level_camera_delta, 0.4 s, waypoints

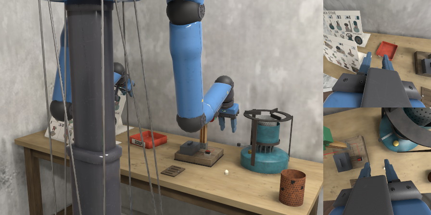R 298 473 1565, 18 93 32, 86 1 -51, 42. L -162 347 1740, 14 57 81, 89 29 -36, 35. Base. Camera 666, 0 24 97, 100 0 0

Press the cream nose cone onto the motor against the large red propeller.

R488634437463503521500 L481475499454493482500 B500500500
